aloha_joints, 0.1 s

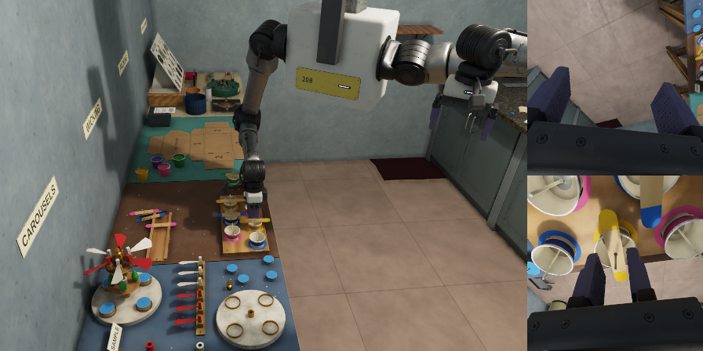R joints -18 22 -30 114 9 -87 90, 229 -176 91, 1 1 -100, -82 -57 -1, 28. L joints 147 78 -127 122 109 -100 42, 368 403 627, 0 0 -100, 0 -100 0, 94. Torso joints 598. Base. Camera 1298 408 1000, -76 -39 -53, -47 88 3
[2.561, 1.355, -2.221, 2.130, 1.904, -1.747, 0.740, 1.00, -0.306, 0.380, -0.519, 1.981, 0.161, -1.513, 1.572, 0.30, 0.598, 0.000, 0.000, 0.000]

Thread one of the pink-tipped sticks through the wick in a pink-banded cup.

[2.562, 1.355, -2.221, 2.131, 1.904, -1.748, 0.740, 1.00, -0.294, 0.456, -0.446, 2.021, 0.261, -1.537, 1.536, 0.30, 0.598, 0.000, 0.000, 0.000]
